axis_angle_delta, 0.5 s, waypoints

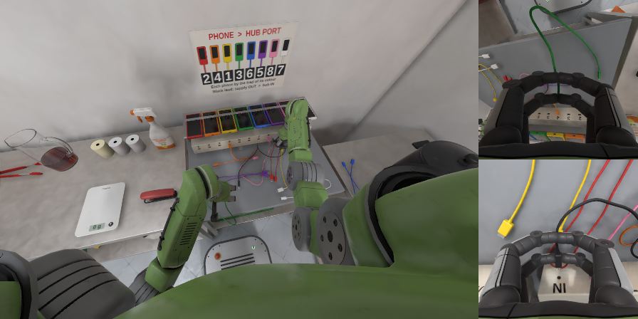R 566 -357 30, 0 0 -100, 0 100 0, 0, tips 20 -6 128, 18 4 128, -18 11 129, -18 -11 130. L 315 4 147, 20 -16 -97, 22 97 -12, 0, tips 18 4 131, 18 -5 131, -18 -6 130, -18 6 130. Base. Camera 100 -15 737, 52 -11 -85, -20 -98 0

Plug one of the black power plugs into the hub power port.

right position: 0.0 0.0 0.0; thumb: -0.1 2.0 -1.8; index: 0.0 -3.0 -2.8; middle: 0.0 -3.2 -2.8; ring: 0.0 3.2 -2.9
left thumb: 0.0 -2.4 -2.3; index: 0.0 3.5 -3.5; middle: 0.0 3.4 -3.3; ring: 0.0 -3.3 -3.1
base: 0.0 0.0 0.0
